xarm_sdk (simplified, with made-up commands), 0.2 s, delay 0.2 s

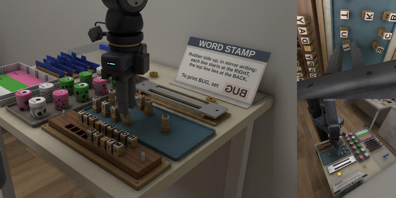R 376 -218 50, 0 0 -100, 100 -5 0, 19. Base. Camera -165 -457 333, 86 30 -41, 34 -94 1
arm.set_servo_cartesian([376.0, -218.4, 49.7, -179.9, -0.1, 86.9])
arm.set_gripper_position(149)
base.move(0.0, 0.0, 0.0)

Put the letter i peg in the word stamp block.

arm.set_servo_cartesian([376.1, -217.8, 34.6, -179.9, -0.1, 86.9])
base.move(-0.1, -0.1, 0.0)
